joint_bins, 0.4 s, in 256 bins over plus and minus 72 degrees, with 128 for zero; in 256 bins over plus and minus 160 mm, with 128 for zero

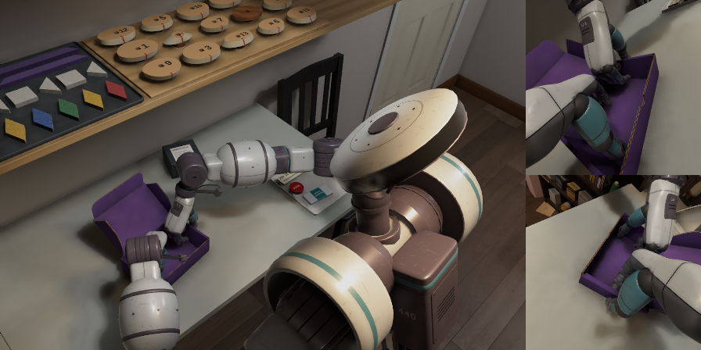R joints 77 27 -70 94 71 -77 -36, 644 20 827, 4 -28 -96, -9 96 -28, 4, tips 22 38 152, 25 72 152, 9 54 87. L joints 35 34 -24 115 43 -72 -6, 622 153 821, 1 0 -100, -76 65 -1, 66, tips 22 3 152, 20 -111 154, 9 -54 93. Torso joints 492. Base. Camera -151 662 2087, 45 -56 -69, -73 -67 7

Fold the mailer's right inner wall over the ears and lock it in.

128 129 129 128 129 128 128 0 128 130 127 127 129 129 128 128 124 128 128 128 128 128 128 128 107 129 119 129 129 132 128 128 128 128 128 128 128 128
